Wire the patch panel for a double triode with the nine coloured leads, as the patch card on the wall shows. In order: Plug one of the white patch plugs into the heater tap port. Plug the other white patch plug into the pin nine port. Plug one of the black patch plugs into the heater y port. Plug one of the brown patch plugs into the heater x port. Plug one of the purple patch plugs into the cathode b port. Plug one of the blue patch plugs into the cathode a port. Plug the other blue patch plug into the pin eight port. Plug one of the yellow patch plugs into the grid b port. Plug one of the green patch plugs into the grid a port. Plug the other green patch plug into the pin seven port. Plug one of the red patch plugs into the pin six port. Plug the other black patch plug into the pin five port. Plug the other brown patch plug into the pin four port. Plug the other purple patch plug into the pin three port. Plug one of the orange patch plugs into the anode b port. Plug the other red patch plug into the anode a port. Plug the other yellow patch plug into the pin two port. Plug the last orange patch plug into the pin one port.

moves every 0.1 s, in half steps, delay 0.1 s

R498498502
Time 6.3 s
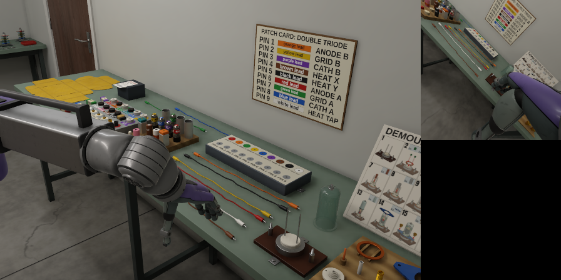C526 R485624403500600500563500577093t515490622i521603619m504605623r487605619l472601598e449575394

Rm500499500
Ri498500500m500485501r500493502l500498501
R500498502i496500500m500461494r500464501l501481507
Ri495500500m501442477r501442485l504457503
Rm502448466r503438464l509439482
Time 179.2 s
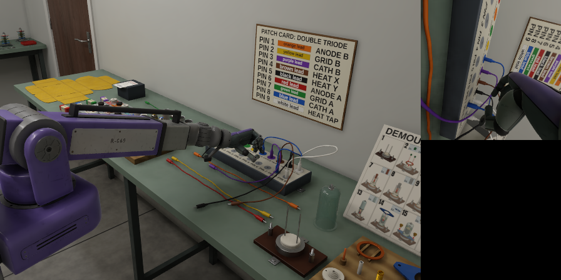C526 R540653536580546460550488586008t518529604i518567605m506536586r491531578l482532570e474624513

R387490537561516547500
R391496536561524553500
R393498534559530555500
R393500534553534555500
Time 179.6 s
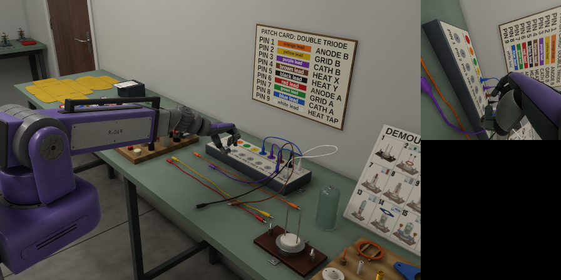C526 R516653544554581479566474571008t518529604i518567605m506536586r491531578l482532570e460612513

R393502534549538557500
R389506536543542557500
R387508537537542553500
R385508537527536547500
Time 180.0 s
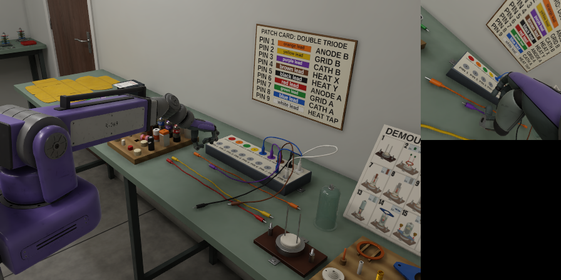C526 R493654552517599499589485542008t518529604i518567605m506536586r491531578l482532570e450605515

R389508536519528538500
R407506530509518528500
R429506522506510518500
R462502511
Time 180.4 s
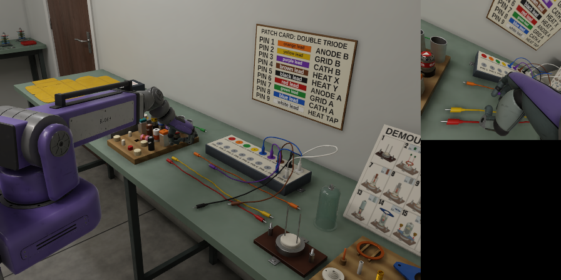C526 R471656559494599510597503525008t518529604i518567605m506536586r491531578l482532570e439602520

R486500504
R500500500500500502500
R502500498
hold
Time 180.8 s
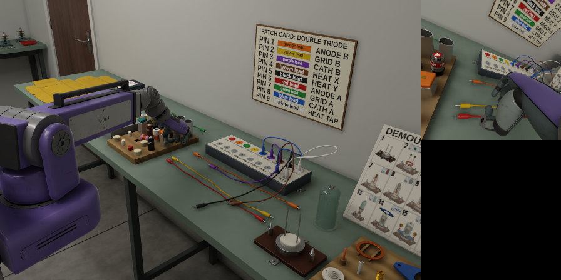C526 R468656561492599511597505524008t518529604i518567605m506536586r491531578l482532570e436602522

hold
R498510510500506502500
R492524522500518502500
R487542536500538502500
R485552542500554502500
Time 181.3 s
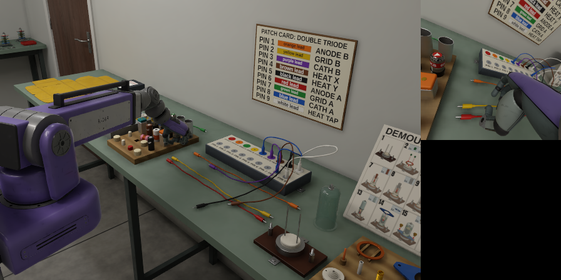C526 R467658563492599511598506519008t518529604i518567605m506536586r491531578l482532570e436603525

R485560542500560500500
R487562532500552498500
R492554516500534498500
R496544504498516498500
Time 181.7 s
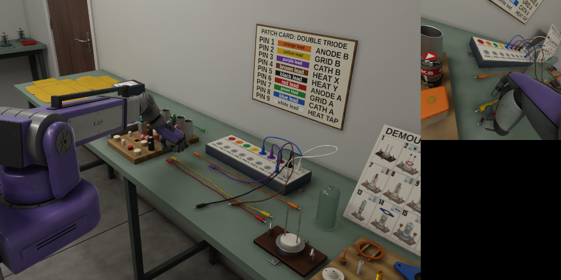C526 R464670571496599513598506482008t518529604i518567605m506536586r491531578l482532570e431613542

R500530498
R502520498500496500500
R502510496500476496500
R504504494498454490500
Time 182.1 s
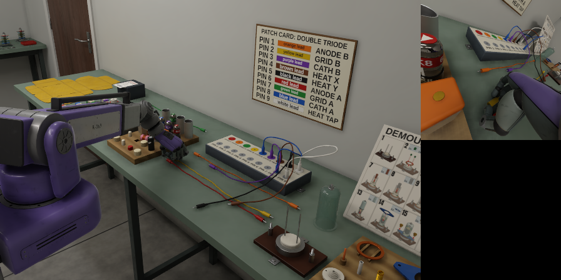C526 R463678572498599513597505476008t518529604i518567605m506536586r491531578l482532570e430620545

R504500492500440492500t499500500
R504498492500438496500
R504498492502438498500
R504498494502438500500
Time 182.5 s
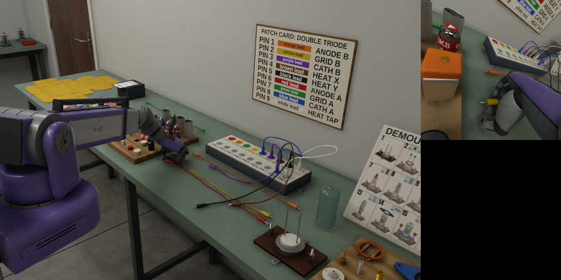C526 R464678571498599511599500512008t517529604i518567605m506536586r491531578l482532570e431621535

R504498492502436500500
R504498494500440502500
R504498494498462506500
R504498498496486508500
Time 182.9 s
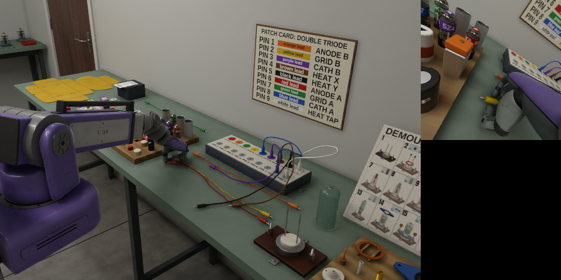C526 R464678570493599510585501553008t517529604i518567605m506536586r491531578l482532570e437621525

R502500498496498508500
hold
hold
hold
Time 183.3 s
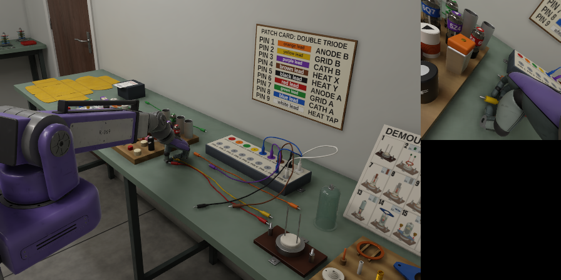C526 R465678570489599507581506558008t517529604i518566605m506536586r491531578l482532570e441620525

hold
hold
hold
hold
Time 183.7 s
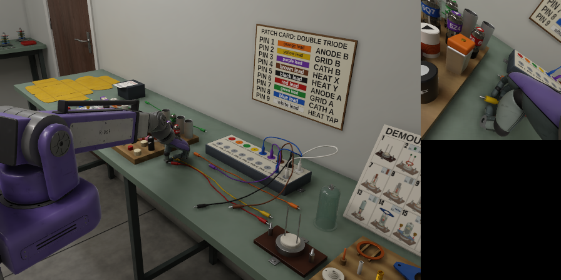C526 R465678570488599507581506558008t517529604i518566605m506536586r491531578l482532570e441620525

hold
hold
hold
R498504500
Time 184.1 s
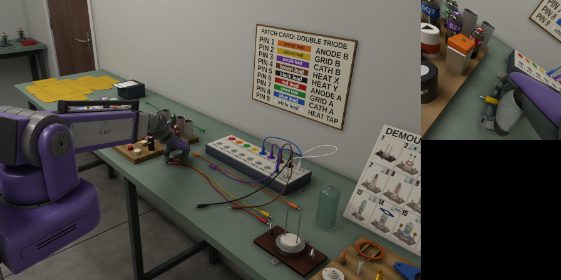C526 R465678570488599507581506558008t517529604i518566605m506536586r491531578l482532570e441620525

R496508502t500503499i500497499m500499499r500500498l501500499
Rt501506498i501495498m501498496r501499496l501499496
R498506500500500500500i501495499l502499496
Rt501505499m500498496r500499496l502499496
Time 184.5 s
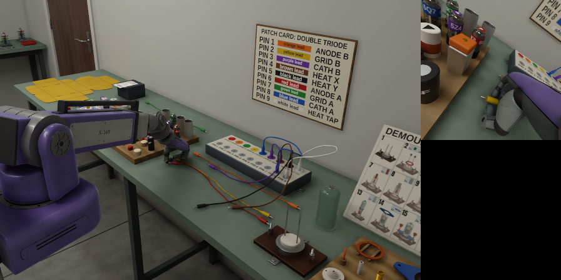C526 R464679570489599507581505558003t517531603i518564603m506535585r491531577l482532569e440620525

Rt500503499i500497500m500498496r500499496l502500496
Rt500503499m500498496r500499496l501499496
Rt500504499i500497500m500499496r500499496l501499496
Rt500505499i500497500m500499496r500499496l500499496
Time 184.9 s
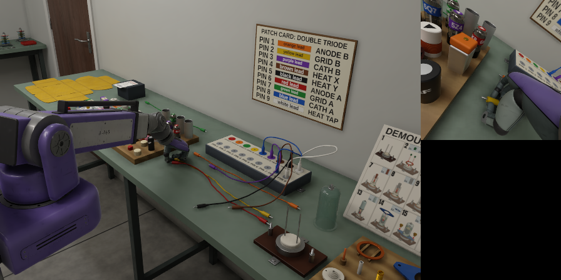C526 R464679570489599507581505558000t518535602i519560602m507533580r492529572l484531563e440621525

Ri500496500m500499496r500499496
R500500498m500499496r500499496l500500498
R500498498t500505498i501496499m500499496r500499496l501501498
R500494498r500500496
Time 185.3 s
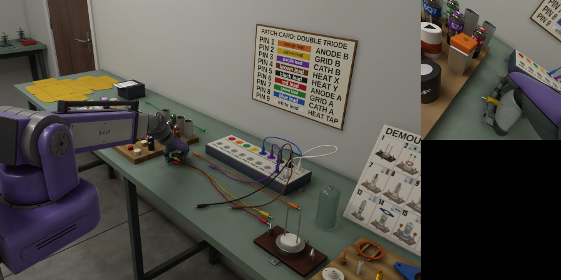C526 R464679570489599507581505558000t518536603i519559603m507532575r492528568l483530559e440621525

R502490498i501495498m500500497l500501499
R502484498t500503499i500497499m500501498
R500476498t500501499i500498499m500501500r500501499l500500502
R500472498m500501503r499501501l500500504
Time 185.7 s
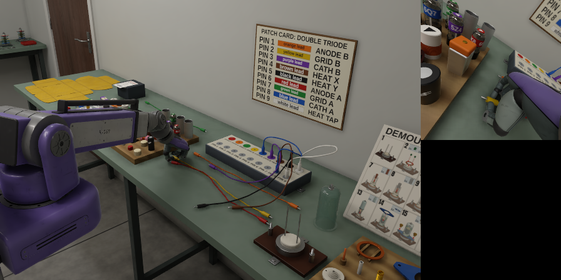C526 R464678570489599507581506558000t518537604i519559604m507532572r492528565l483531557e440619525

R500470498m500501505r499501502l500500505
R500476498r500501502
R500480498
hold
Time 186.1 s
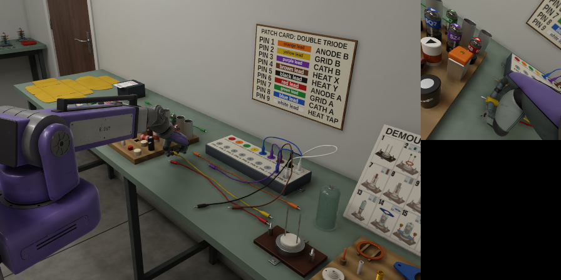C526 R464672570489599507581506558000t518537603i519560604m507533575r492529568l483531560e440615525

R502494498m500501502r499500500l501500502
hold
hold
hold
R510470496504496494500
